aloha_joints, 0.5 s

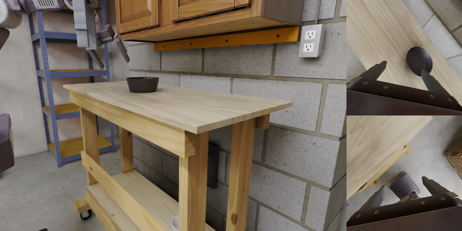R joints 17 9 61 1 110 9, 351 -272 1046, 0 1 -100, -43 -90 -1, 110. L joints -33 24 62 -31 74 83, 536 36 1000, 54 25 -80, 66 -72 23, 110. Torso joints 446. Camera 183 -865 1000, 57 78 -24, 81 -59 0
[-0.573, 0.424, 1.080, -0.548, 1.297, 1.449, 1.00, 0.291, 0.153, 1.069, 0.013, 1.918, 0.156, 1.00, 0.446]

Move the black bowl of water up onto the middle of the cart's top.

done
